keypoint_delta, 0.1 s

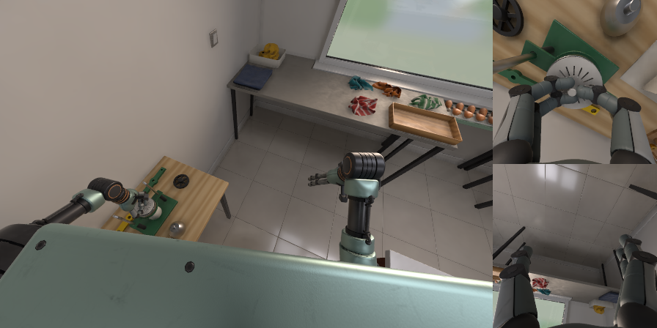R 329 579 278, 15 96 26, -98 12 13, 126, tips 0 -75 146, 12 74 147, -12 74 147. L -476 751 238, 0 100 6, 10 6 -99, 0, tips 0 10 129, 12 -8 131, -12 -2 130. Base. Camera 892, 0 85 53, 100 0 0

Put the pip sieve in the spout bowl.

R500500499t500500500i500500500m500500500 L493505500500500502500500502t500497498i500504498m500501499 B500500500
